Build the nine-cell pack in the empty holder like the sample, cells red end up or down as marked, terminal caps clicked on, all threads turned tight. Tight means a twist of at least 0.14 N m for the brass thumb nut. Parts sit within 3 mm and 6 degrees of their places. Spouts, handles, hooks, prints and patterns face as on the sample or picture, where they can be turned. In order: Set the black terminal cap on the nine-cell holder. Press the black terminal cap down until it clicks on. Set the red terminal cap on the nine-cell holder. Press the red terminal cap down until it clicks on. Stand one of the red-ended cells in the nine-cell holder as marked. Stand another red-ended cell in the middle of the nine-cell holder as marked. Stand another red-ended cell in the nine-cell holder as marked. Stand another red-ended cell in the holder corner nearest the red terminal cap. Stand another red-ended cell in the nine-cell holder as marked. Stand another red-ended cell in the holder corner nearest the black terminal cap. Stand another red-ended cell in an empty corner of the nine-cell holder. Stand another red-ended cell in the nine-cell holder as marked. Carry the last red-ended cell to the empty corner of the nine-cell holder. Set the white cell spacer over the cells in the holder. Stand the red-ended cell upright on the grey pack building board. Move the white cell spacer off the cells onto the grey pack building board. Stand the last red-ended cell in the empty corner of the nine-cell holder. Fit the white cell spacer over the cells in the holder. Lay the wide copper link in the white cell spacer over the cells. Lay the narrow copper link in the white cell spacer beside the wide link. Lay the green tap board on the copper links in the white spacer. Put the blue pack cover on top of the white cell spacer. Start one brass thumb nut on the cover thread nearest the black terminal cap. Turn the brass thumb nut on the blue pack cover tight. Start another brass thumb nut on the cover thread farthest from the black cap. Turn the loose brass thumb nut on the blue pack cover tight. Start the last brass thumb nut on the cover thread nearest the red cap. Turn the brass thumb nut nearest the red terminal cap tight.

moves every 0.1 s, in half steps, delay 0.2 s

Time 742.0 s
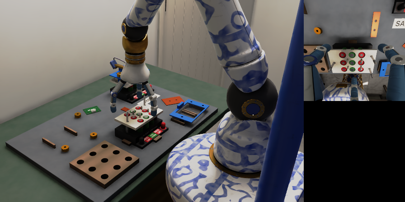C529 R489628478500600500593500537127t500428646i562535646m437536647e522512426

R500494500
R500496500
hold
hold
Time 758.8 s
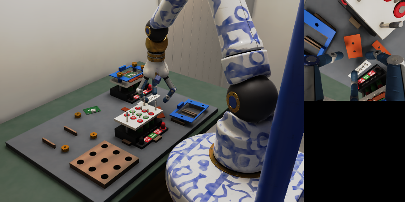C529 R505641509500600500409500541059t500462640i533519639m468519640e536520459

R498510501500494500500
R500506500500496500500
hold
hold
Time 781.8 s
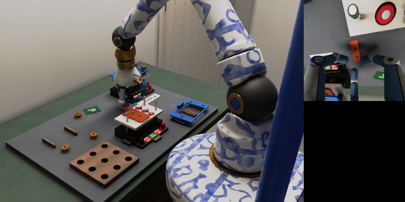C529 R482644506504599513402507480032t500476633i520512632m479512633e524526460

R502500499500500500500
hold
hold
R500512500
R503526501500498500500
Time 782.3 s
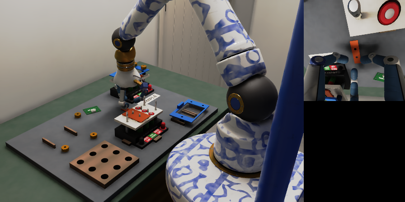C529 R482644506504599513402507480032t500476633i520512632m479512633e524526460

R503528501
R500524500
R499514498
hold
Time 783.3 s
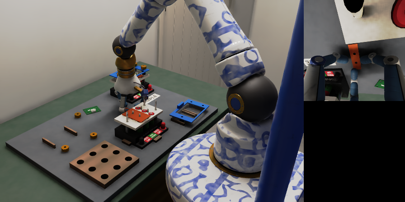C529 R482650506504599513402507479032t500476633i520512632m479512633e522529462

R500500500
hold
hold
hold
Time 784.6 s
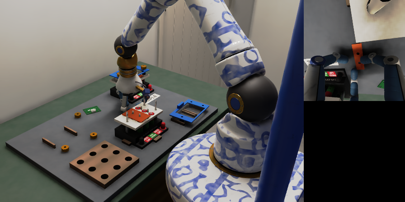C529 R484651508504599513402507479032t500476633i520512632m479512633e523529463

R499490498
R499492498
hold
hold
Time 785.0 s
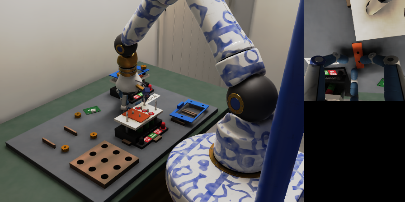C529 R483649508504599513402507479032t500476633i520512632m479512633e523528463

hold
R502480499t500502499i498499499m502499499
R502458499500502500500t500504498i495497498m505497497
R502436496496516501500t500501499i499499499m502499499
R504428495493534500500t500500501i501500501m500501501
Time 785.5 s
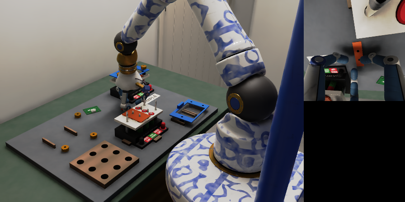C529 R484645508504599513402507480028t500478632i519511632m481511632e525526461

R506448491490560499500
R507478486484580498500t500499501
R507498486484584494500
R507508486487578492500m499500500
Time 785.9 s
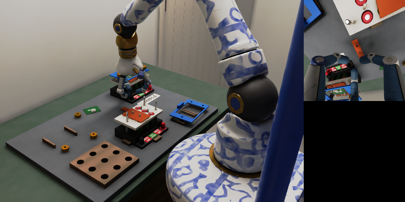C529 R485634506507600505401506513028t500477633i519511632m481511632e527522458

R505514490491552494500
R504518495495526496500
R502514499499514498500
R499510498499508498500
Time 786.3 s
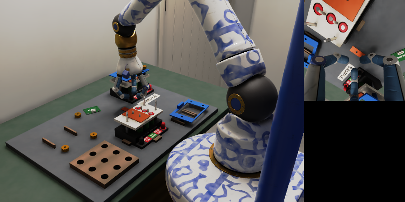C529 R486636503511599492419514556029t500477633i520511633m480511633e524525459

hold
R500502500500502500500
hold
hold
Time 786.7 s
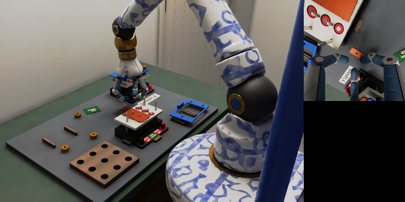C529 R486638503512599491422515561030t500477633i520511633m480511633e522527460

hold
R500514500
R500530500
R500538500
R502540499
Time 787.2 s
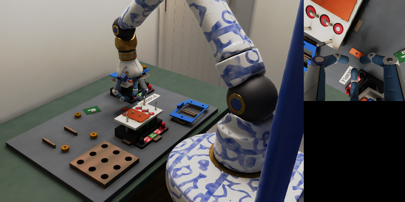C529 R486639503511599491422515561030t500477633i520511633m480511633e522527461

R500538500
R500536500
R501528502
R500518500
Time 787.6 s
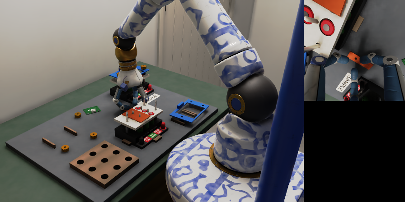C529 R486648503512599491422515561030t500477633i520511633m480511633e520531464

R500508500
hold
hold
R502504499t500505500i496498500m504498500
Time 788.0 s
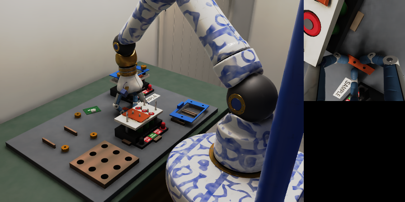C529 R486652503511599491422515561029t500477633i520511632m480511632e518533465

R502506499
Rt500505500
Rt500504500i496498501m504498501
R502506499t500503500i500501501
Rt500500499i498500499m502499499
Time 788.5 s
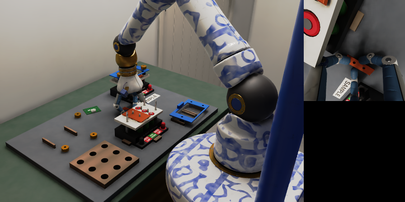C529 R486652503511599491422514561023t500482633i518509632m482510632e518533465

Rt500500498i495499497m504498497
hold
Rt500502499i494498498m505498498
R502502499
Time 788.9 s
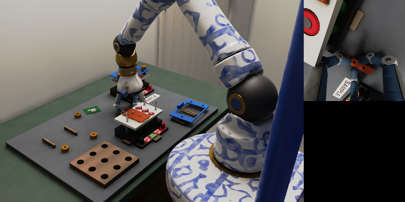C529 R486652503511599491422514561021t500483632i518509632m483509632e518533465

R503498498
R503492498
R502486499
R500478500
R500470500
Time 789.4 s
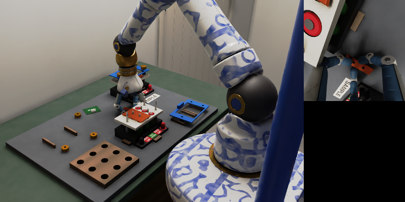C529 R486651503511599491422514561019t500485631i517508632m482508632e519533465

R500456500
R500438500
R502426496
R506418487
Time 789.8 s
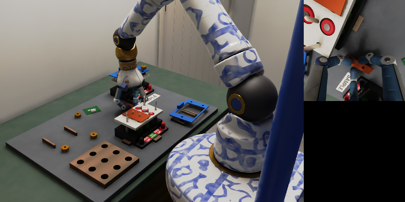C529 R486645503511599491422515561019t500485631i517508632m482508632e521530462

R515424471
R524442449
R532460432
R538476423
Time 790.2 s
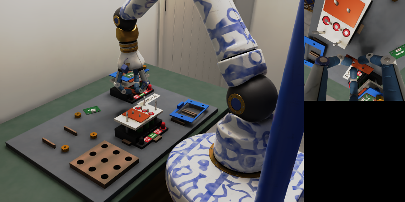C529 R488628499511599491422514561019t500485631i517508632m482508632e526521455

R539494424
R531516434
R522528453
R512524475
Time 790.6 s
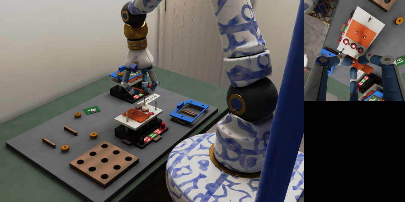C529 R496623484511599492422514561019t500485631i517508632m482508632e534512442

R505518492
R502514499
R500510500
R500506500
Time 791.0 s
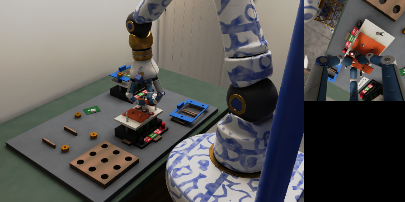C529 R499628477511599491422514561019t500485631i517508632m482508632e535511441

hold
hold
hold
hold
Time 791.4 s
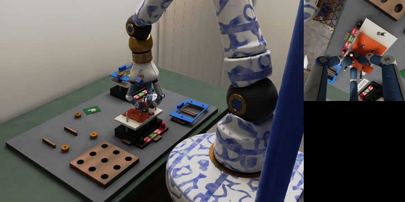C529 R499630477511599491422515561019t500485631i517508632m482508632e534511442

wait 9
R500500500
R500504500502500506500
R499508498503500512500
R501508497503500512500
R500508500
R500506500
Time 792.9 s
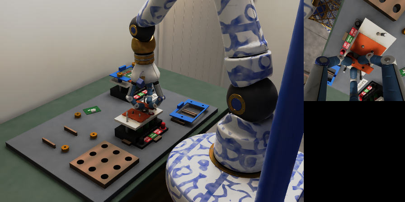C529 R498631477506600492422509561019t500485631i517508632m482508632e535511441

R500504500
R500502500
R500502500
R500504500
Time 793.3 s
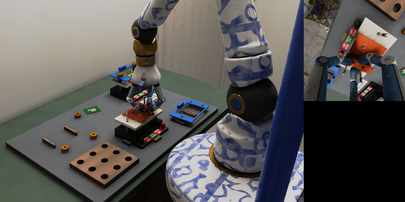C529 R498632477504600493421508561019t500485631i517508632m482508632e536511441

R500508500
R500510500
R500510500
R500510500
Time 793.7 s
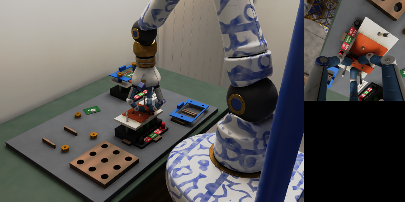C529 R498634477505600493421508561019t500485631i517508632m482508632e535511442

hold
R500498500
hold
hold
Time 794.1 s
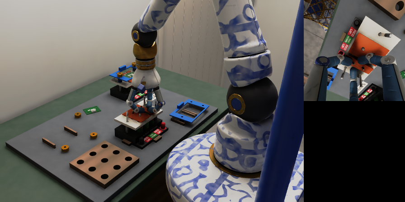C529 R498635477504600493421508561019t500485631i517507632m482508632e534512443

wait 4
Rt500497501i497501499m503501499
Rt500494502i501503500m500502500
Rt500492502i503504501m498503500
Ri503504501m498503500
